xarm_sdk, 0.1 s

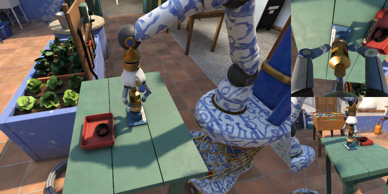R 517 -31 927, 0 0 -100, 94 -34 0, 53, tips 0 -35 147, 30 17 146, -30 17 147. Base. Camera 572 439 1359, -16 -73 -67, -97 23 -2
arm.set_servo_cartesian([516.9, -31.4, 927.2, 179.9, -0.3, 69.9])
arm.set_gripper_position(317)
arm.move_thumb(0.0, -34.8, 146.6)
arm.move_index(29.7, 17.4, 146.1)
arm.move_middle(-29.7, 17.2, 146.5)
base.move(0.0, 0.0, 0.0)

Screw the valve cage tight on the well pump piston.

arm.set_servo_cartesian([516.9, -31.1, 927.2, 179.9, -0.3, 98.8])
arm.set_gripper_position(321)
arm.move_thumb(0.0, -35.3, 146.2)
arm.move_index(29.2, 17.2, 146.1)
arm.move_middle(-29.6, 16.7, 146.4)
base.move(0.2, -0.3, 0.0)
